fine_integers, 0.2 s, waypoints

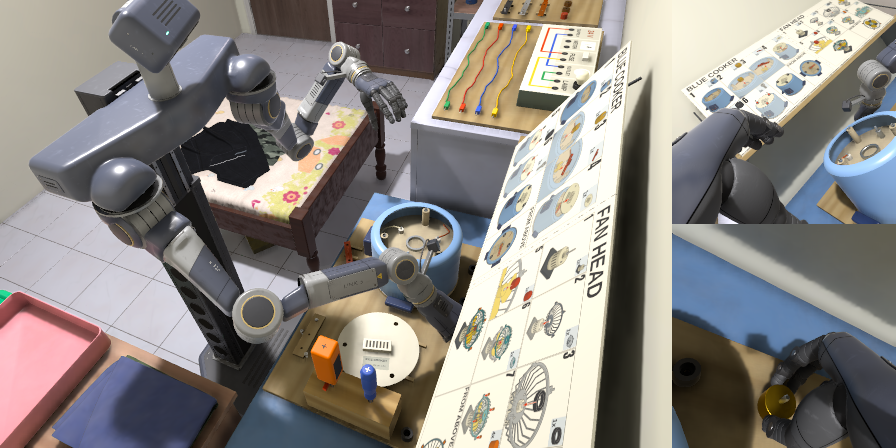R 661 -7 45, 2 14 -99, 98 -18 0, 27, tips 16 25 124, 24 66 125, 5 67 126, -9 40 59, -21 40 53. L 363 359 313, 50 -36 -79, -64 46 -62, 96, tips 15 12 123, 21 -106 124, 4 -106 125, -13 -107 122, -28 -104 102. Base. Camera 758 -603 1003, -37 60 -71, 90 42 -10
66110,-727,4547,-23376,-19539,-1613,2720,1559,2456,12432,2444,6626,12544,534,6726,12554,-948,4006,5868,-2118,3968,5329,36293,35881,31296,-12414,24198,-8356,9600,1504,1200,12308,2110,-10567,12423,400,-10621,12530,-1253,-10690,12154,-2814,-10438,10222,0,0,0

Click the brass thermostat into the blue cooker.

65916,-532,8296,-23368,-19539,-1595,1229,1773,5503,11412,2202,5034,12044,530,5125,11848,-953,4103,5661,-2112,4055,5162,36267,35881,31313,-12412,24199,-8347,9600,1501,1195,12310,2110,-10563,12425,400,-10616,12531,-1257,-10691,12154,-2816,-10435,10223,-14,-10,1
